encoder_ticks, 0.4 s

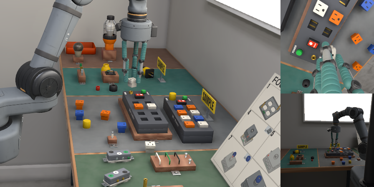R joints -16 -14 18 84 -27 93 21, 521 226 952, 0 1 -100, -32 -95 -1, 32. Torso joints 621. Base. Camera 229 -1182 1425, 21 91 -34, 98 -20 7
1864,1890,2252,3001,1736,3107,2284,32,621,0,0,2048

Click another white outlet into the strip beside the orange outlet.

1928,1945,2206,3116,1772,3022,2394,20,621,0,0,2048
